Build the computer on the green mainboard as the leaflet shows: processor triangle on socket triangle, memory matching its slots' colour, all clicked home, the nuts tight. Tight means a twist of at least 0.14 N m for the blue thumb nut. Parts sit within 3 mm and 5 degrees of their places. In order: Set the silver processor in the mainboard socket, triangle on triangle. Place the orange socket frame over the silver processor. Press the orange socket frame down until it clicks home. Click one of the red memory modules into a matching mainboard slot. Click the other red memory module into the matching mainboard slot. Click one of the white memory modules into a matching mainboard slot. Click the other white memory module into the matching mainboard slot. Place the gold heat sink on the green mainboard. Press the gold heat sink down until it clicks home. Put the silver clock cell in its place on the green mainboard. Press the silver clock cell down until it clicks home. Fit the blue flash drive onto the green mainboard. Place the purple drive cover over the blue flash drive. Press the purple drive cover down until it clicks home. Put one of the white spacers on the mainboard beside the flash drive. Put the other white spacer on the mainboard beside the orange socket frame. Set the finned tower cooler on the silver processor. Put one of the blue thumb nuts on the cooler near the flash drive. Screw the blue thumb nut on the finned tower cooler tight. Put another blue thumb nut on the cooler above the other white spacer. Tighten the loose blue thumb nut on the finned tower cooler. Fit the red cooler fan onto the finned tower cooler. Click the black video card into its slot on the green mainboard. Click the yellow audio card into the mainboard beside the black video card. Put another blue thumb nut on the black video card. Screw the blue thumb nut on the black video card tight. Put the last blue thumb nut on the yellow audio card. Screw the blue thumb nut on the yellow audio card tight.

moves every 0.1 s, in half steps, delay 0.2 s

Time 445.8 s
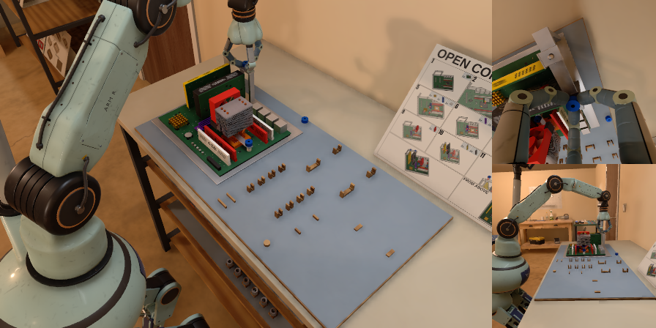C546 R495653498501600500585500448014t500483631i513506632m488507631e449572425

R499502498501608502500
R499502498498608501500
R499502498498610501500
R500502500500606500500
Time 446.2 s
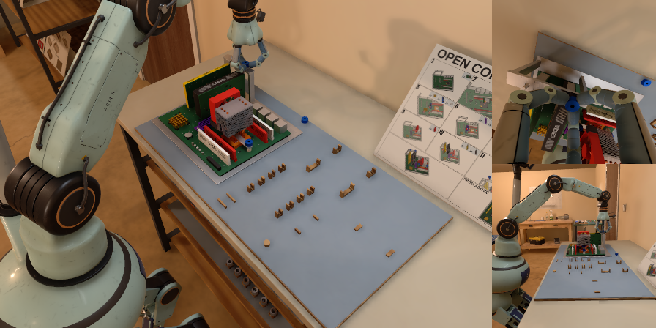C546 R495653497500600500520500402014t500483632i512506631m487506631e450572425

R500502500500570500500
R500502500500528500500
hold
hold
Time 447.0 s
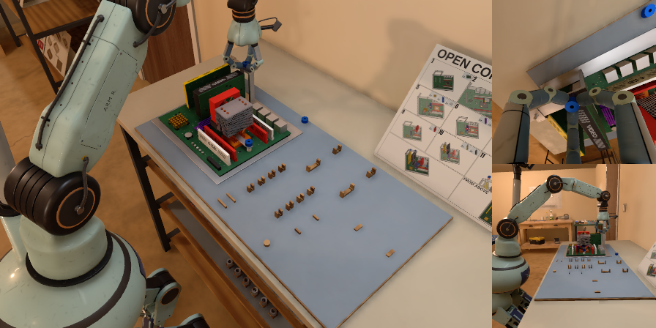C546 R495653497500600500470500404014t500483632i512506631m486506631e449572425

R498492505500424500500t500497500i503501500m498502500
R497492504502400499500
R499494503500392500500
R501498502500390500500i500500499
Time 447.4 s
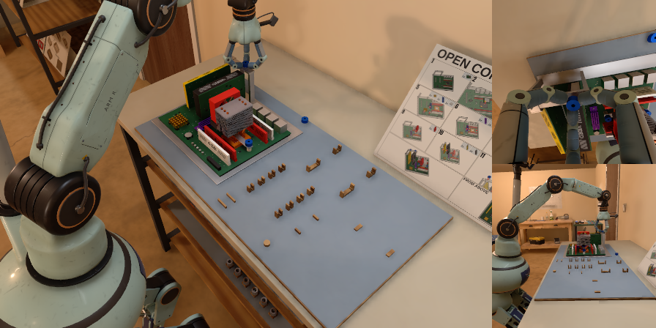C546 R495651498500600500525500403021t500480632i515508632m483508632e449572426

R500500500500388500500
R499500498500386500500i502501500
R500500500500386500500i503502501m499501500
R500500500500386500500
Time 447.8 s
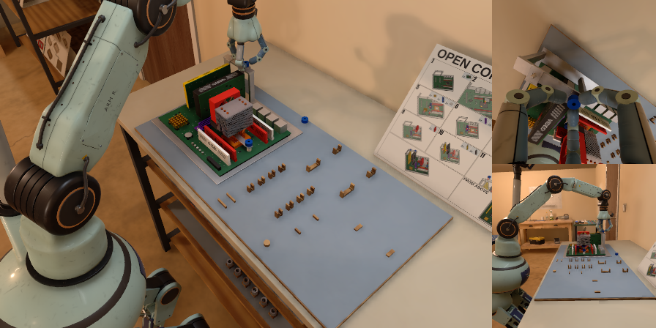C546 R495651498500600500589500454021t500480632i515508631m483508632e449572426

R500500500500388500500t500500501m499502501
R500500500500388500500
R500500500500390500500
R500502500500388500500
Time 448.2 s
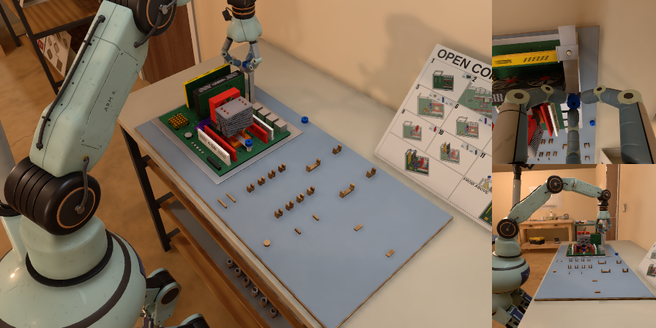C546 R495651498500600500593500537024t500479632i517510632m482510632e449572426

R500500500500388500500
R500500500502386499500
R500500500502388499500
R502500499499390498500
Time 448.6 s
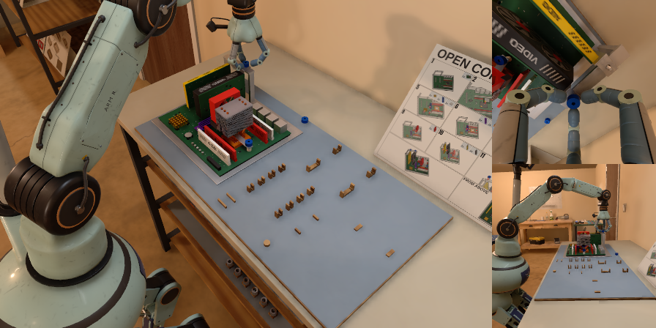C546 R495651498500600500533500595025t500479633i517510632m482510633e449572426

R503500501499390498500
R500500500500388500500
R498500501500386500500
R500500500500386500500
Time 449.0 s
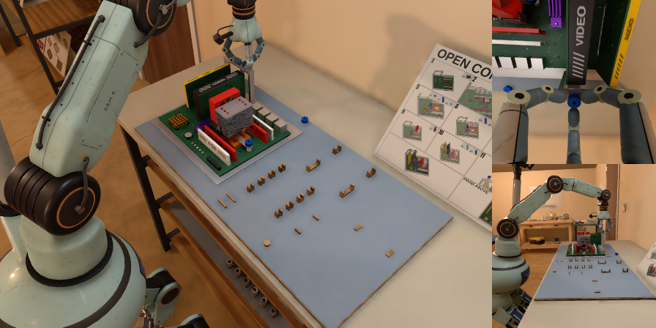C546 R495651498500600500461500592025t500479633i517510632m482510633e450572426

R500500500500388500500
R500500500499388498500
R500500500501386497500
R500500500502386499500
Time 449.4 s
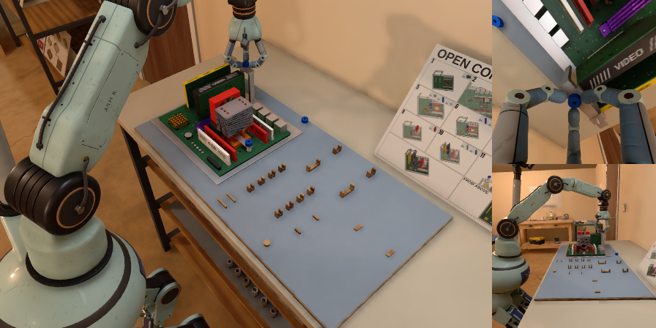C546 R495651498499600500405499531025t500479633i517510632m482510633e450572426

R500500500500386500500
R500500500500398500500
R500500500500434500500
hold
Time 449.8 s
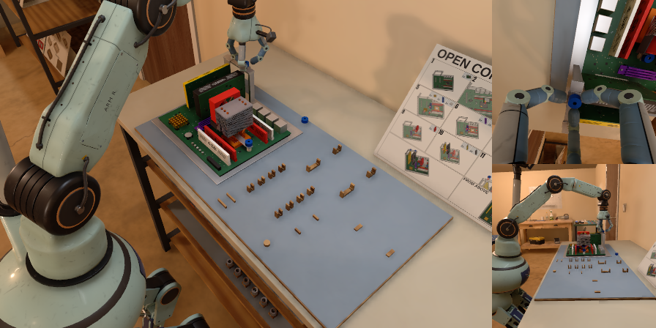C546 R495651498500600500419500441025t500479633i517510632m482510633e450572426

hold
hold
R500500500500506500500t500505500i496498501m504498500
R500500500500516500500
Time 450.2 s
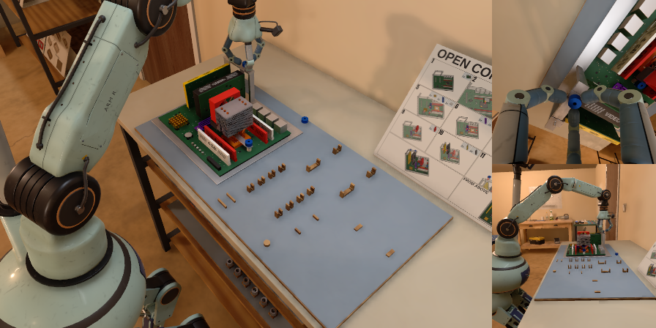C546 R495651498500600500425500433025t500479633i517510632m482510633e450572426

R500500500500544500500t500505500i496498500m505498500
R500500500500576500500t500501499i498499498m502499498
R498500501500600500500t500504497i493496495m507496495
R498500501500610500500t500508494i487494490m512492490
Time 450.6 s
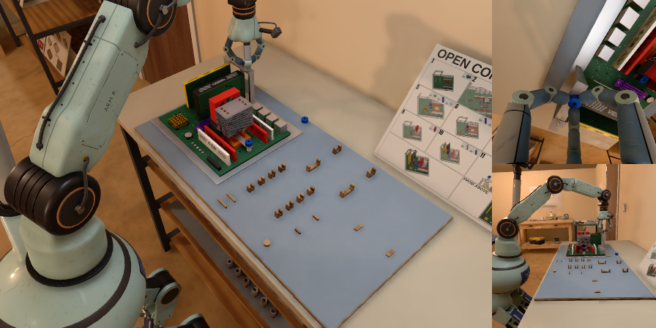C546 R495651498500600500412500453017t500484633i515508633m486509633e450572426

R500500500500616500500t500510493i484493488m514491489
R501498502500620500500i485493489m513492490
R501498502501616502500
R501498502501618502500
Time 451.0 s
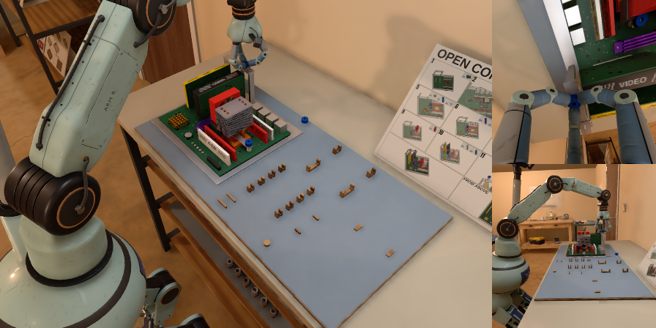C546 R495651498500600500406500535014t500486631i514507632m487508631e449572426

R501498502498618501500i485494489
R501498502498620501500
R501498502500618500500
R501498502500618500500
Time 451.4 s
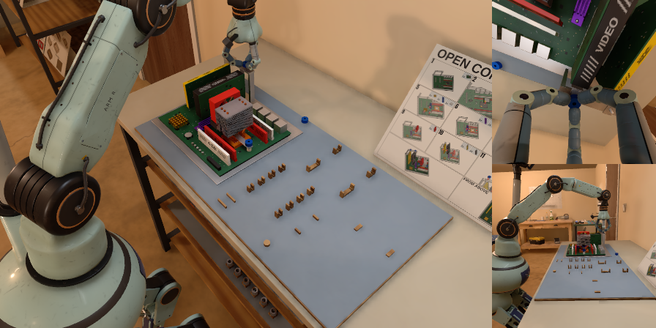C546 R495651498500600500480500598014t500485631i515506632m488508631e449572426

R501498502501618502500
R501498502501616502500
R501498502500620500500
R501498502500618500500
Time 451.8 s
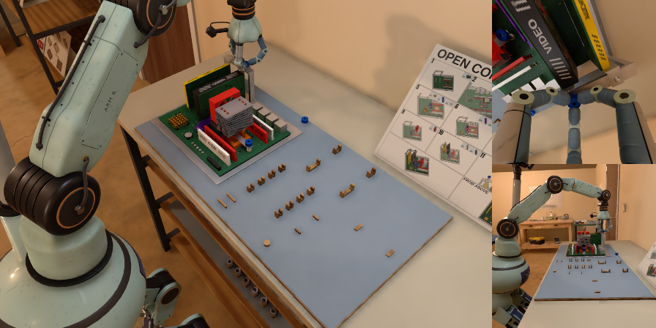C546 R495651498500600500555500584014t500485631i514506632m487508631e450572426

R501498502500618500500
R501498502500616500500
R501498502500616500500
R501498502503618501500
